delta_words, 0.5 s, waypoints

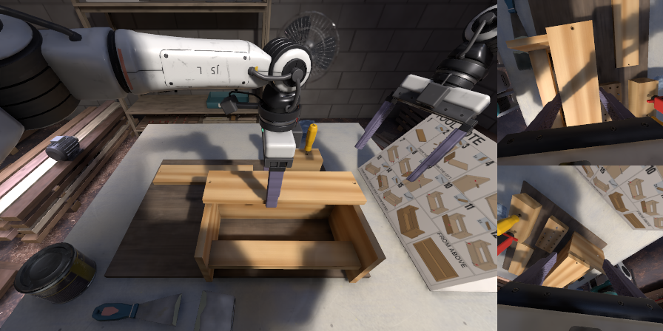R 312 283 327, -37 91 -21, 49 0 -87, 115. L 50 337 295, 0 100 0, 1 0 100, 90. Base. Head 0 43. Camera 529, 0 68 73, 100 0 0

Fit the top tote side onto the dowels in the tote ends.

R right 0 L left 1 down 13 away 1 tipaway 0 close 10 B500500500 E501500
